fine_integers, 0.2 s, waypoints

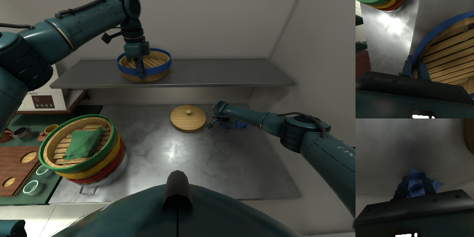R 624 -278 23, 30 -37 -88, 76 65 -1, 35. L 601 143 357, 1 -1 -100, 100 2 1, 14. Base. Head 0 46. Camera 110 0 609, 70 0 -72, 0 -100 0
62362,-27815,2313,11138,24348,-2962,3481,60051,14260,35687,21969,22304,5,1439,0,0,0,-10,8000

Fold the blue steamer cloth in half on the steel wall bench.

62362,-27815,1713,11132,24354,-2968,3481,60043,14264,35742,21983,22434,35,89,-33,1,0,15,7985
